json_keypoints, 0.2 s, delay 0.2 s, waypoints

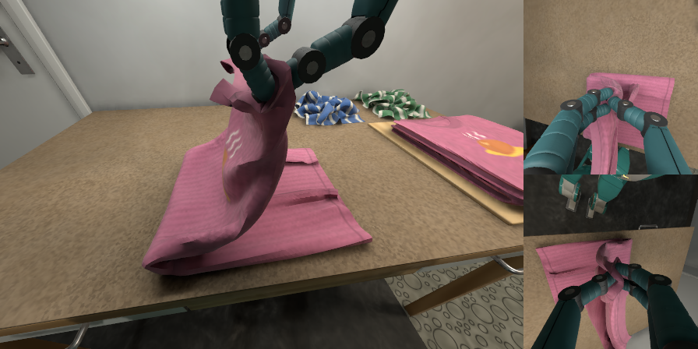R 322 41 1028, -12 33 -93, -36 86 36, 0, tips 0 0 142, 12 12 146, -12 14 145. L 520 123 1034, 8 34 -94, 40 -87 -28, 0, tips 0 5 143, 12 -5 148, -12 -7 143. Base. Head 14 40. Camera 190 21 1055, 74 19 -65, 25 -97 0
{"right": {"points": [336.6, 1.1, 1140.1, 325.4, 32.5, 1024.4, 318.1, 49.8, 1031.5], "thumb": [0.0, -0.3, 142.3], "index": [11.5, 12.4, 145.8], "middle": [-11.5, 14.1, 144.8]}, "left": {"points": [510.0, 82.7, 1146.4, 524.0, 114.6, 1031.1, 516.0, 132.1, 1036.7], "thumb": [0.0, 5.2, 143.1], "index": [11.5, -5.2, 148.1], "middle": [-11.5, -7.0, 143.3]}, "base": [0.0, 0.0, 0.000], "head": [0.251, 0.701]}

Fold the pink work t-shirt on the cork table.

{"right": {"points": [350.0, -32.1, 1105.0, 336.5, 3.9, 990.9, 329.4, 20.8, 998.9], "thumb": [0.0, 14.7, 133.0], "index": [11.5, -3.7, 138.9], "middle": [-11.5, 2.7, 140.5]}, "left": {"points": [518.6, 48.1, 1110.3, 537.7, 87.0, 998.0, 529.6, 104.2, 1004.3], "thumb": [0.0, -12.6, 133.0], "index": [11.5, 17.2, 136.4], "middle": [-11.5, 0.8, 140.0]}, "base": [0.2, 0.0, 0.000], "head": [0.258, 0.701]}
